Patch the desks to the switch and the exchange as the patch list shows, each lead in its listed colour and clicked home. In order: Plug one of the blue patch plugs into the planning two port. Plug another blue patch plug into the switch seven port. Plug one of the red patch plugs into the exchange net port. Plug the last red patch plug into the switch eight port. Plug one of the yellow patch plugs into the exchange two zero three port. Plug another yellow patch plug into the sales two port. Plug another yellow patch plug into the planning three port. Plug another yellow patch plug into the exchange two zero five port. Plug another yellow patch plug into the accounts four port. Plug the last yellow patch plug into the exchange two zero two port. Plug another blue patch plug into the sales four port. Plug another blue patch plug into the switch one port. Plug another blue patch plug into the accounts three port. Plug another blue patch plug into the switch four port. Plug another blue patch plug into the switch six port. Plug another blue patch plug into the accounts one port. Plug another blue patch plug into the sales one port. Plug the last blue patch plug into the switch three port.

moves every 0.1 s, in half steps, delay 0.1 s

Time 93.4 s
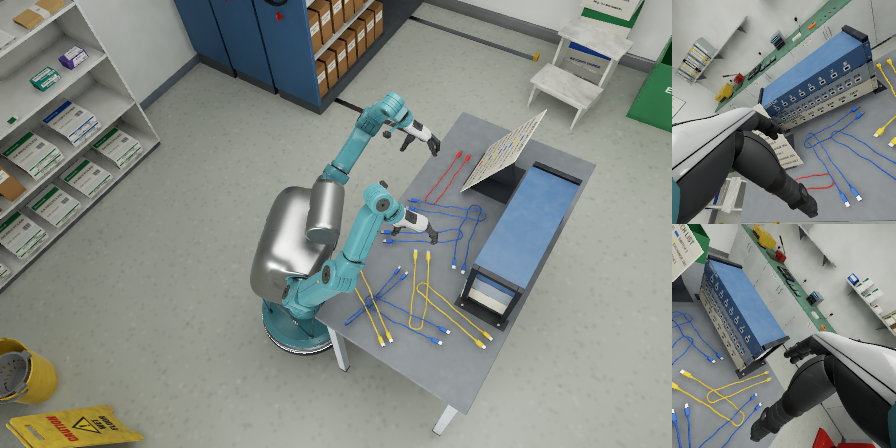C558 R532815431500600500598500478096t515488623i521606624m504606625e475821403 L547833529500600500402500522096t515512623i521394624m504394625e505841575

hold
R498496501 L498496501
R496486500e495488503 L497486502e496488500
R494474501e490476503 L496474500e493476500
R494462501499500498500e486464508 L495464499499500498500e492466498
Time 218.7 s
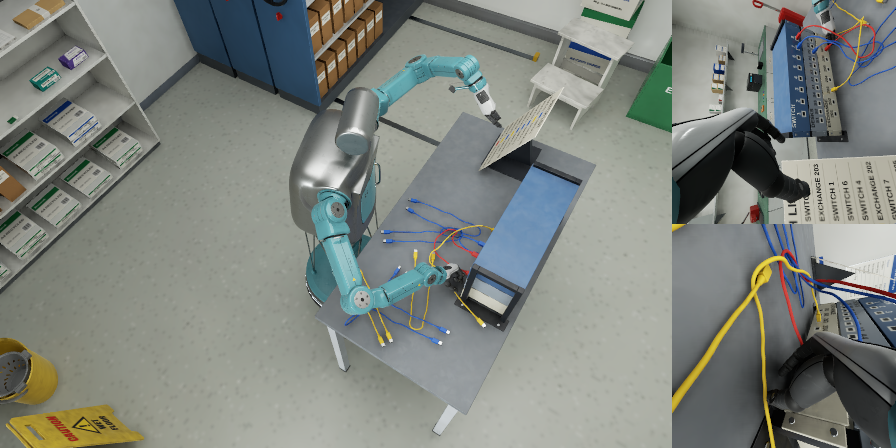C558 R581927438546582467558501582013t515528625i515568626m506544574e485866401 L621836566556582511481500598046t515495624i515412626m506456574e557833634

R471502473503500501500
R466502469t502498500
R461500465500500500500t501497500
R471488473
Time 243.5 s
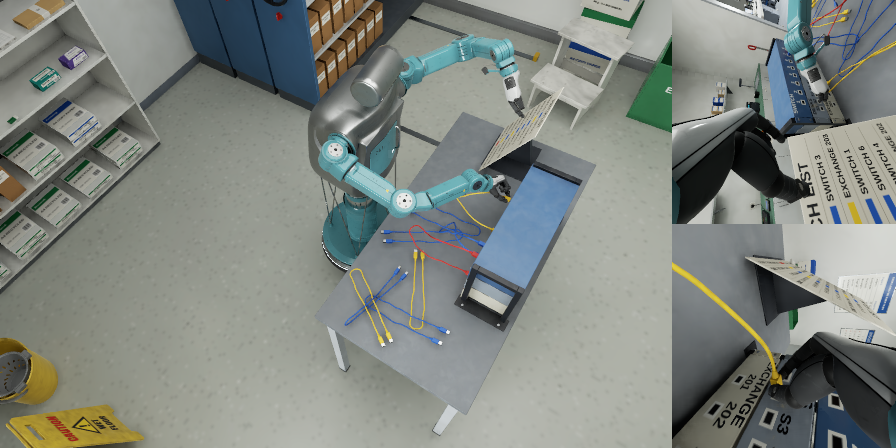C558 R636898516558572462555500583003t516534624i516558625m507545562e529857489 L647836577556582494511500599046t515495624i515412626m506456574e606832660

R509500495
R509500492t500514495i502485495
R510500490t499517494i503482493
Rt499519493i504479491
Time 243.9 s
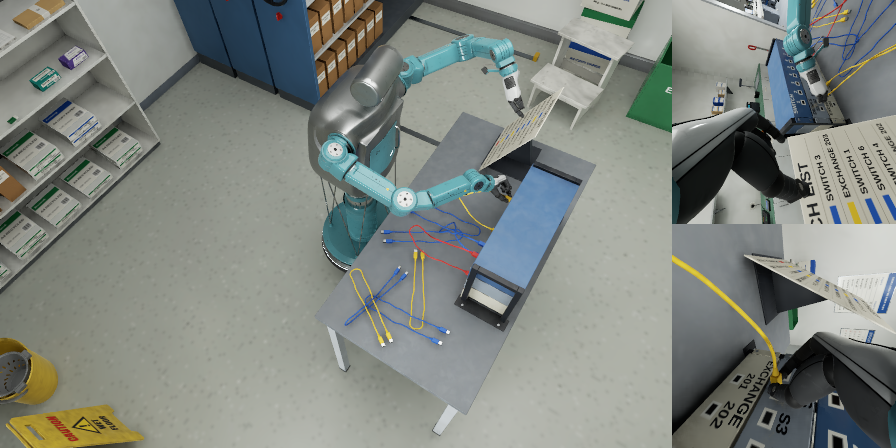C558 R637897516558572462555500583002t518535623i516559625m507545562e530857490 L647836577556582494511500599046t515495624i515412626m506456574e606832660

R507502489t499520492i505476489
R501502497500500500500t499523491i505473488
R498502497t498524490i505472487
hold
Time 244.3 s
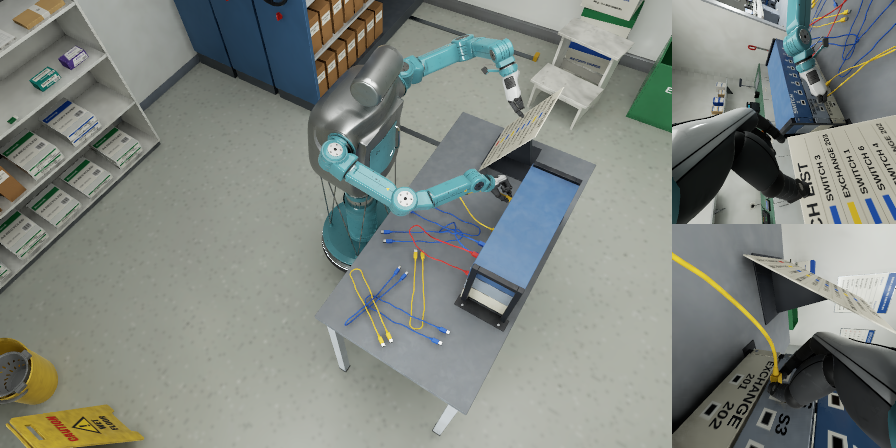C558 R637898516558573462555500584002t518535624i516559625m507545562e530857490 L647836577556582494511500599046t515495624i515412626m506456574e606833660

hold
hold
hold
R495500496
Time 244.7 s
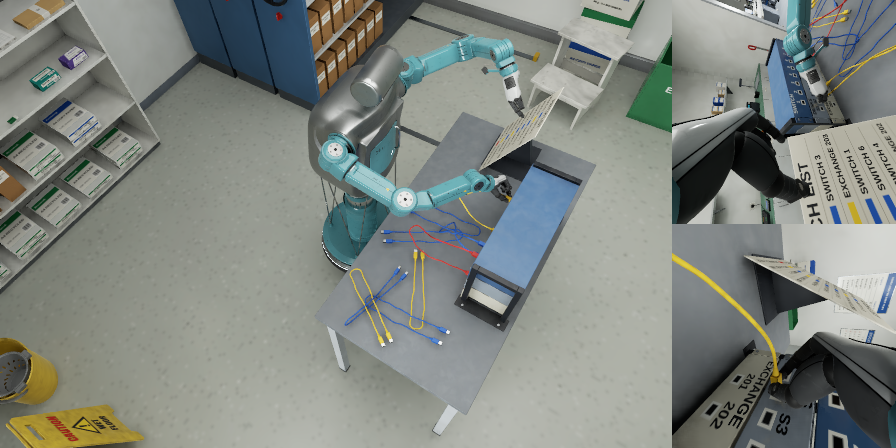C558 R637898516557573462555500584002t518535624i516559625m507545562e530857490 L647836577556582494511500599046t515495624i515412626m506456574e606833660

R493500500
R490502503
R490500506t500518493i504479491
Rt500511497i503486495
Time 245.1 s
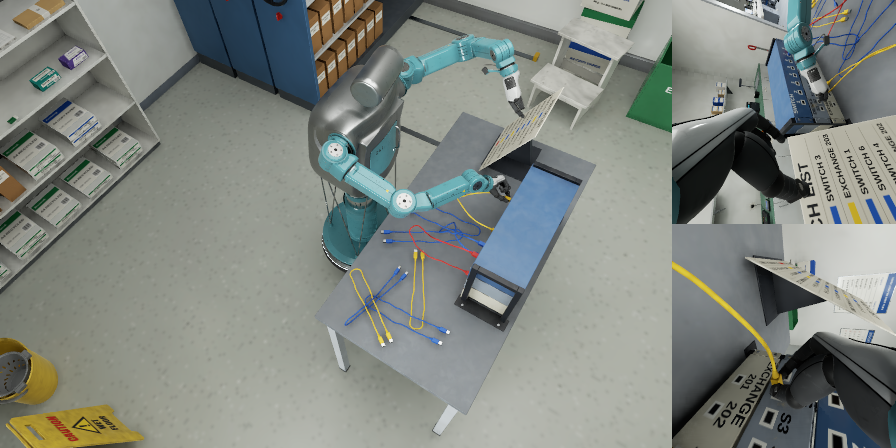C558 R635898517558572462555500583002t514535624i516558625m507545562e529858489 L647836577556582494511500599046t515495624i515412626m506456574e606833660

R498500501t500510497i502487495
Rt502510497
Ri501488496
hold
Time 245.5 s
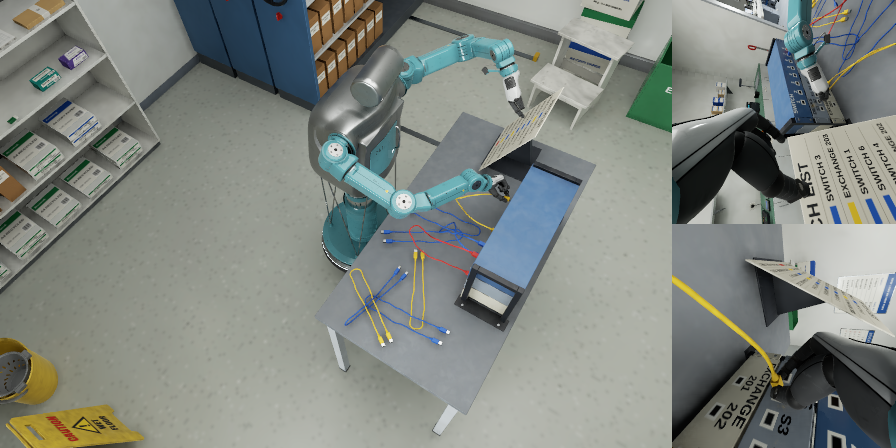C558 R635898517557572462555500583003t513533624i516558625m507545562e529858489 L647836577556582494511500599046t515495624i515412626m506456574e606833660

Rt503513496i502489496
hold
hold
hold
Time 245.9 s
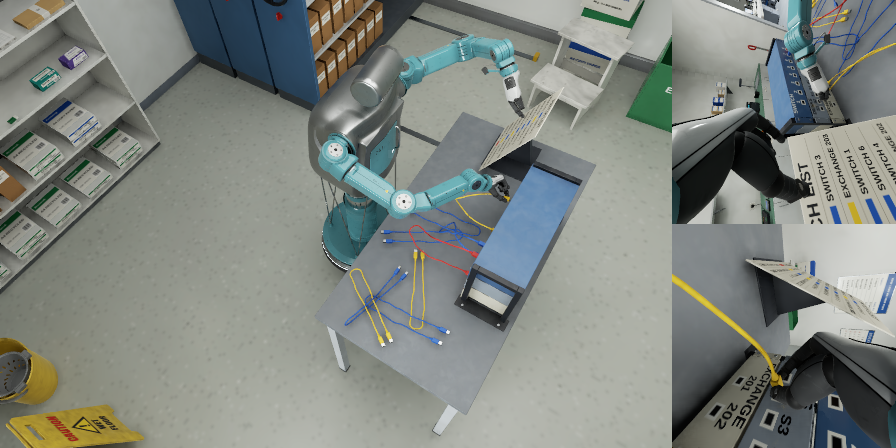C558 R635898517558572462555500583003t513533624i516558625m507545562e529858489 L647836577556582494511500599046t515495624i515412626m506456574e606833660

hold
R500500500502504499500
R501502502502510499500
R502502503504514500500t504512496
R502500503504514500500
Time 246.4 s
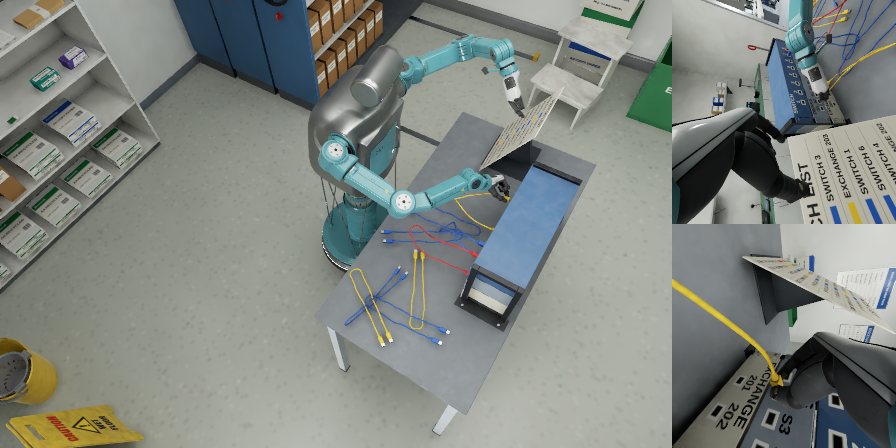C558 R635898517555573460560498580003t513533624i516558625m507545562e529859489 L647836577556582494511500599046t515495624i515412626m506456574e606833660

R503500501503510501500
R503500498
R507500496
R509500495
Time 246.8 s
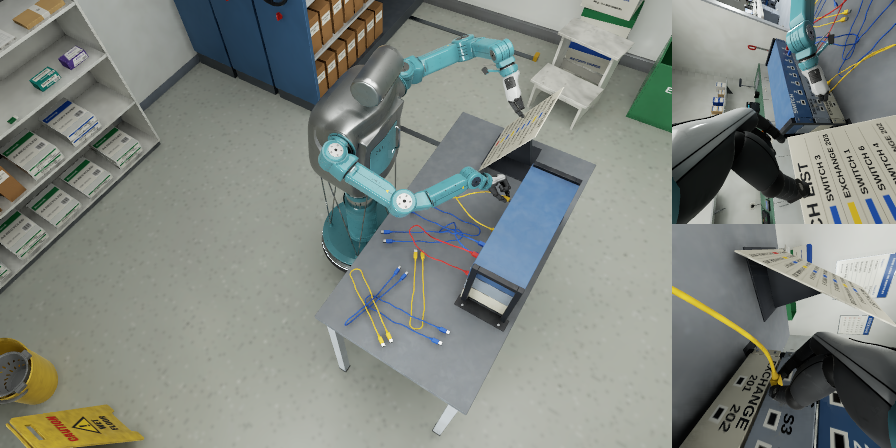C558 R636898517553574458563498577003t515533624i516558625m507545562e530859491 L647836577556582494511500599046t515495624i515412626m506456574e606832660

R508500493
R508500493
R509500492t502513496
R511500491500500500500t501516495i502485495
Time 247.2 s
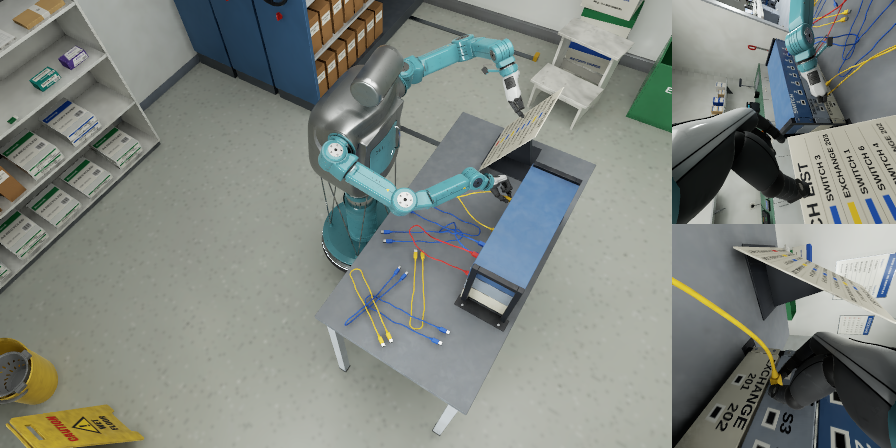C558 R637898516554574459563497577003t517534624i516558625m507545562e530859492 L647836577556582494511500599046t515495624i515412626m506456574e606832660

Rt501518494i503482493
R506502490t500520492i504479491
Rt499521492i505475489
Rt498524490i503472486
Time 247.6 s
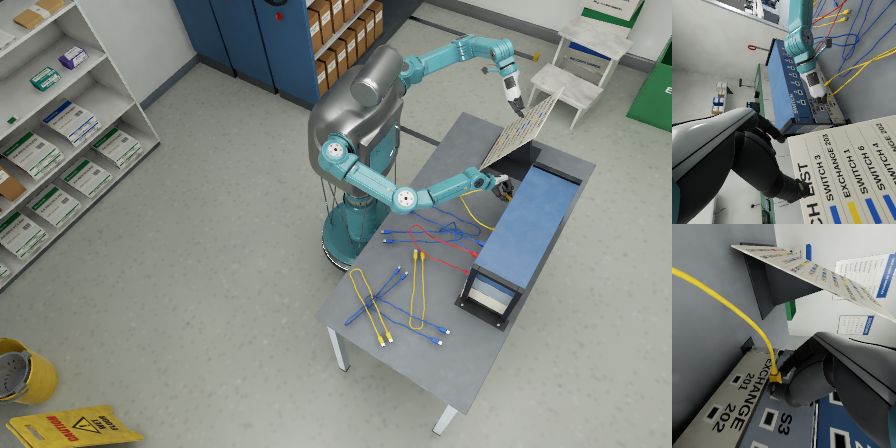C558 R638898516554574459563497577002t519535623i522559626m507545562e531858492 L647836577556582494511500599046t515495624i515412626m506456574e606832660

Ri499472486
Rt501525490i504473487
Rt502525489
R502500492t502527488i505472486
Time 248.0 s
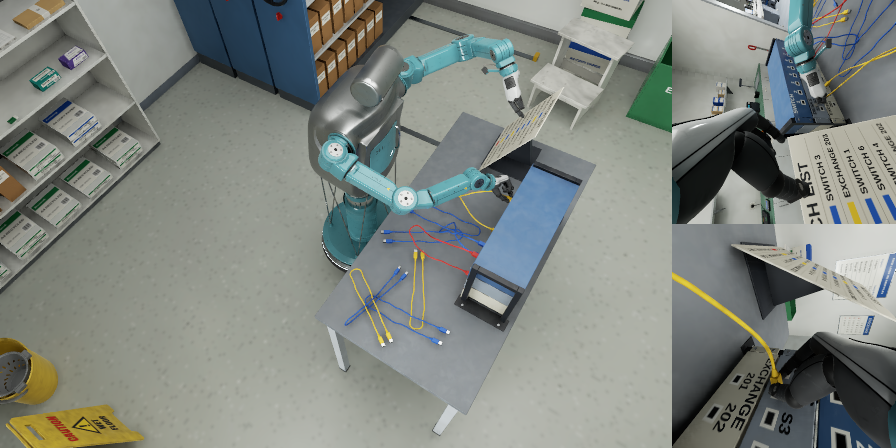C558 R638898516554574459563497578002t517535624i516558625m507545562e531858492 L647836577556582494511500599046t515495624i515412626m506456574e606833660

R508500486500494500500t502528487i506471485
R514500480500490500500i506470485
R516500479
R519500477
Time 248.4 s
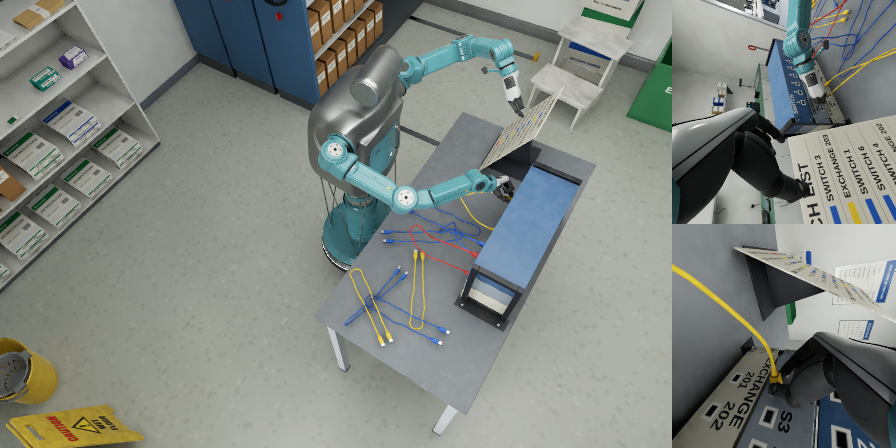C558 R639898515555575462559497581002t518535623i516558625m507545562e532857493 L646836577556582494511500599046t515495624i515412626m506456574e606832660

R520502475499498498500
R518502476
R519502477498502497500
R520502482498506497500
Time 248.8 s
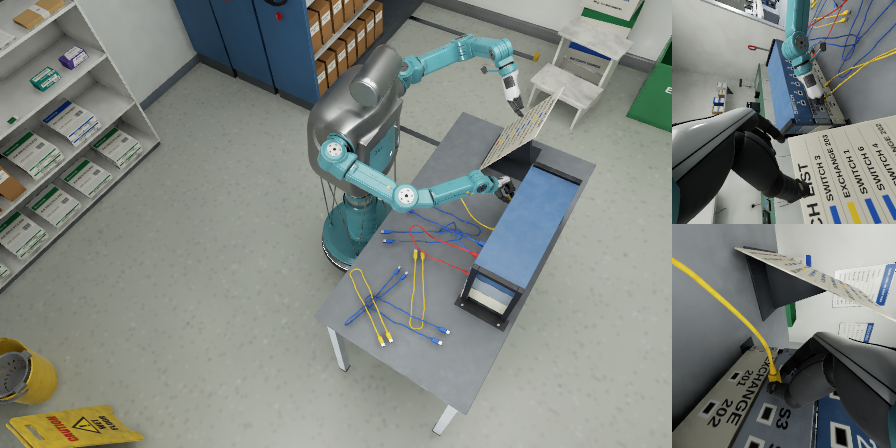C558 R640897514555575463558497581002t521535623i516558625m507545562e532856493 L646836577556582494511500599046t515495624i515412626m506456574e606833660

hold
R519504480499502498500
hold
hold
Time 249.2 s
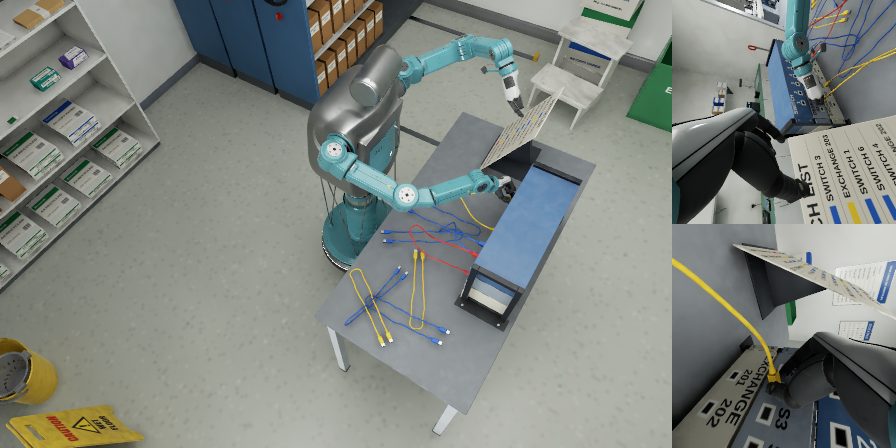C558 R640897514555575462559497581002t521534623i517557625m507545562e533856494 L646836577556582494511500599046t515495624i515412626m506456574e606832660

hold
R504504486t498516495i502485494
R495502491t500501500i500500501
R495502491t500499500i500501500
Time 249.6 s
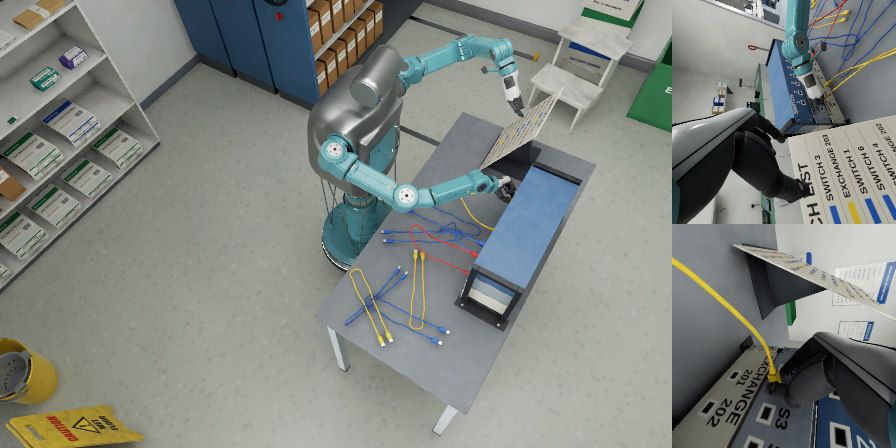C558 R639897514555574462559497581003t520534624i516558625m507545562e532857492 L647836577556582494511500599046t515495624i515412626m506456574e606833660

R496502493t501498500
R485504502t500497500i500500499
R474506510i500499499
R471506514
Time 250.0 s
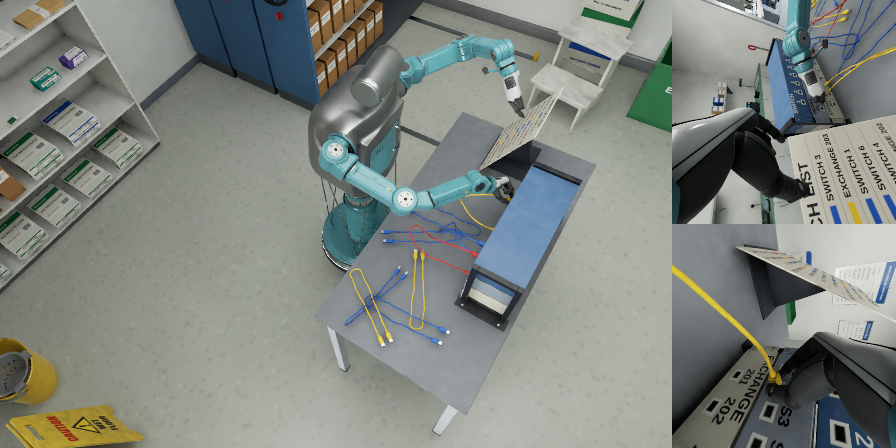C558 R637898515555574462560497580007t521531624i516561626m507545562e529858490 L647836577556582494511500599046t515495624i515412626m506456574e607833660

R475504512t501500500e486504483
R486500508i501497499
R494500501
Rt500501500i501497499
